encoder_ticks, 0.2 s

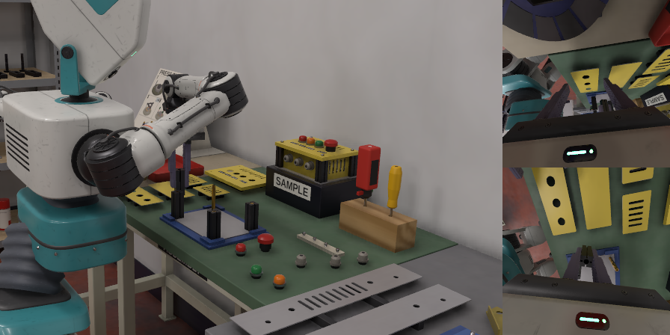R joints 111 -9 -98 78 -67 85 11, 377 118 84, 0 -3 -100, 96 -27 1, 24. L joints 102 101 -104 117 130 -76 -78, 314 303 56, 3 -70 -71, 100 4 0, 85. Torso joints 287. Base. Camera -399 -1337 598, 55 79 -27, 83 -56 3
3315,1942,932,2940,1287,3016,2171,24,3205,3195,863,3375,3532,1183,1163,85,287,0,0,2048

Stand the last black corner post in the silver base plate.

3330,1919,939,2830,1299,3118,2014,1,3205,3195,863,3375,3532,1183,1163,85,287,0,0,2048
